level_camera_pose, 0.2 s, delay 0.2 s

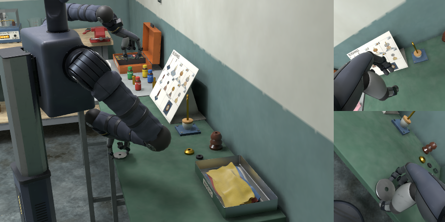R -215 829 1585, 0 100 0, 84 0 55, 34, tips 15 14 125, 15 82 125, 7 44 66, -10 41 59, -22 41 54. L -163 480 1829, 2 100 -4, -86 0 -52, 33, tips 16 -22 125, 24 -71 126, 6 -71 126, -10 -40 66, -22 -39 59. Base. Camera 843, -1 37 93, 100 2 0
R446707646500600500584500555034t500500500i500500500m500500500r500500500l500500500 L459620707502600496414500448033t500500500i500500500m500500500r500500500l500500500 B500500500

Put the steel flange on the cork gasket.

R445707645500600500584500555038t500497500i500502500 L459620707502600496414500448034i500499500
